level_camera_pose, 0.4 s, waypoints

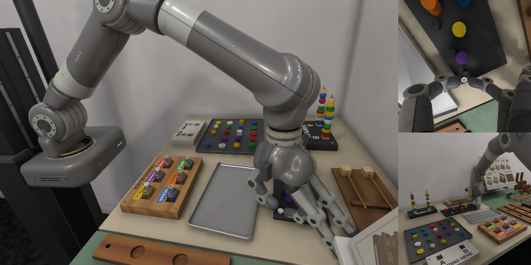R 139 374 348, 2 100 -2, 66 -3 -75, 14, tips 0 -20 158, 30 122 159, 0 17 160, -30 124 157. Base. Camera 391, -5 43 90, 99 11 0
R535594337502600498566497425014t500500500i500500500m500500500r500500500 B500500500

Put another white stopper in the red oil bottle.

R535593337502600498566497425006t500504500i500503497m500495500
